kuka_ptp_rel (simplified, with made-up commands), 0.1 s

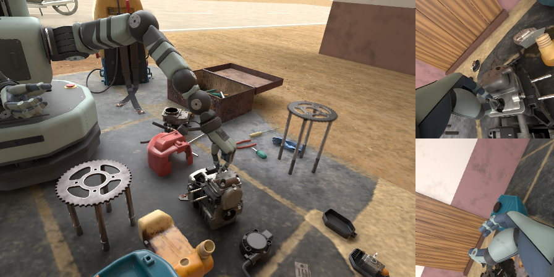R joints 61 7 89 121 -79 62 -63, 473 111 423, 48 83 29, 86 -37 -37, 34, tips 13 16 105, 19 63 105, 6 62 105, -9 34 55. L joints 119 41 9 67 17 -7 -22, 606 515 188, 3 -1 -100, -88 -48 -2, 0, tips 15 -30 104, 15 -47 105, 6 -38 53, -8 -36 47. Torso joints 16. Camera 1103 145 646, -73 46 -51, 50 86 6

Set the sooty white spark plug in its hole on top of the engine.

R: GRIP(33.5)
L: PTP_REL {A1 -0.10, A2 0.72, A3 -0.82, A4 -0.68, A5 -3.30, A6 -1.67, A7 -3.75}
